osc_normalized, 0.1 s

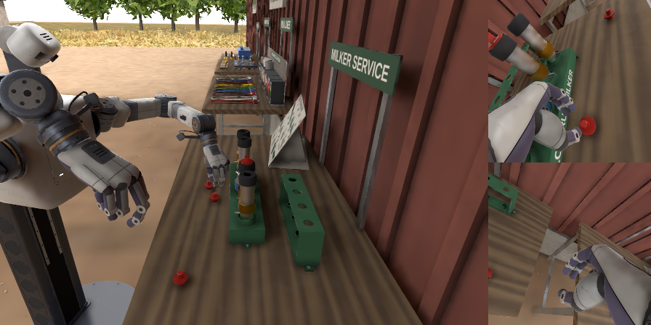R 504 -305 334, -1 -1 -100, 100 0 -1, 24, tips 15 27 124, 24 66 125, 6 67 125, -10 40 66, -21 39 59. L 474 268 85, 0 0 -100, -71 70 0, 28, tips 15 -25 124, 23 -68 125, 6 -69 126, -10 -41 66, -21 -39 59. Base. Camera 797 -680 641, -20 88 -43, 97 22 1

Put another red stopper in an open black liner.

[0.000, 0.000, 0.000, 0.000, 0.000, 0.000, 0.49, 0.000, 0.000, 0.000, 0.000, 0.000, 0.000, 0.000, 0.000, 0.000, 0.000, 0.000, 0.000, 0.000, 0.000, 0.000, -0.002, 0.001, -0.003, 0.000, 0.000, 0.000, 0.41, 0.000, 0.000, 0.000, 0.000, 0.000, 0.000, 0.000, 0.000, 0.000, 0.000, 0.000, 0.000, 0.000, 0.000, 0.000, 0.000, 0.000, 0.000]
